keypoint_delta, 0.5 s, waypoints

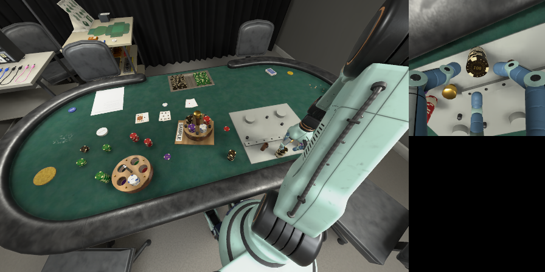R 426 599 352, 0 100 -1, -80 0 60, 52, tips 0 -34 147, 30 17 147, -30 17 147. Base. Camera 1477, 0 83 56, 100 0 0

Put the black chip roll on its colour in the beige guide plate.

R499551500500499501500499501t500500500i500500500m500500500 B500500500
